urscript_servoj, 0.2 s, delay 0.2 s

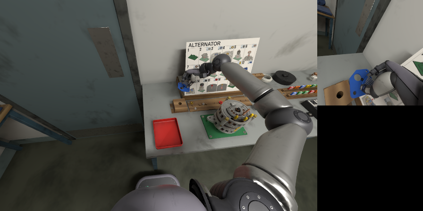R joints 87 60 96 81 -69 -58 -8, 571 -203 166, -15 28 -95, 87 49 0, 12, tips 13 23 104, 14 57 105, 5 38 53, -9 36 47. Torso joints 811. Base. Head -6 54. Camera 124 -10 614, 58 -6 -81, -10 -100 0
servoj([1.5179, 1.0422, 1.6672, 1.4139, -1.2002, -1.0170, -0.1470])
rq_move(217)
set_thumb([0.013, 0.023, 0.104])
set_index([0.014, 0.057, 0.105])
set_middle([0.005, 0.038, 0.053])
set_ring([-0.009, 0.036, 0.047])
set_torso([0.811])
set_base([0.000, 0.000, 0.0000])
set_head([-0.0976, 0.9489])

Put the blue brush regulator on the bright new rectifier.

servoj([1.5381, 1.1349, 1.7886, 1.2176, -0.9692, -1.5402, -0.7491])
rq_move(255)
set_thumb([0.015, 0.044, 0.097])
set_index([0.016, 0.036, 0.098])
set_base([0.000, 0.000, 0.0001])
